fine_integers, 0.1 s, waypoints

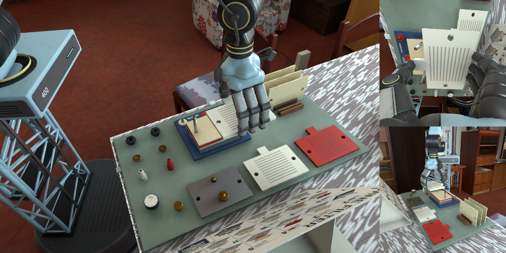R 702 -71 200, 2 -1 -100, 41 -91 2, 130, tips 0 -78 177, 30 75 179, 0 75 179, -30 75 179. Base. Camera 630 -607 709, -9 68 -73, 100 3 -9
70227,-7073,20044,30568,6565,203,12964,0,-7833,17695,3034,7466,17880,0,7460,17864,-3034,7462,17886,0,0,0

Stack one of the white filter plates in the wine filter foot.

61576,-1814,20044,30522,6553,90,11516,0,-4380,17888,3034,5643,18074,0,5531,18063,-3034,5633,18090,48,1,-2
